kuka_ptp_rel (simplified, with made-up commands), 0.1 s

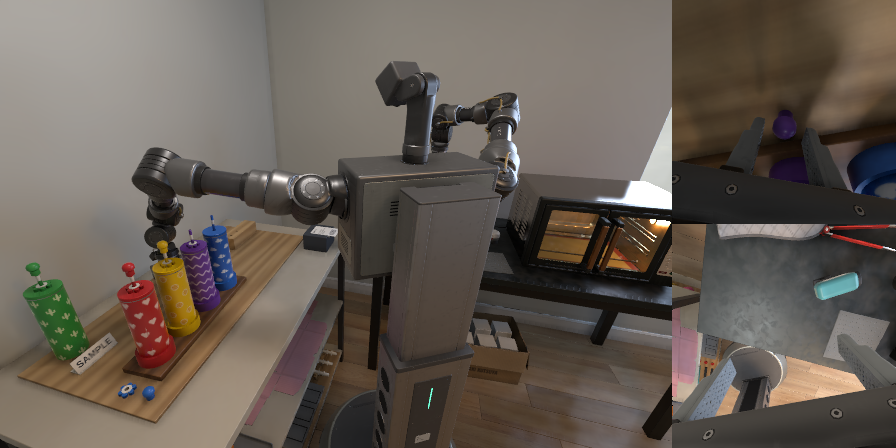R joints 126 38 -130 87 -76 28 133, 564 -386 1114, 0 0 -100, 0 -100 0, 110. L joints -49 109 -2 82 -51 28 -52, 289 677 882, -21 -13 -97, 54 -84 0, 42. Torso joints 774. Base. Camera -647 370 1532, 88 -21 -43, -24 -97 0

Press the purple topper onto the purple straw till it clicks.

L: PTP_REL {A1 -0.75, A2 0.00, A3 0.34, A4 -0.12, A5 0.44, A6 -0.05, A7 0.15}
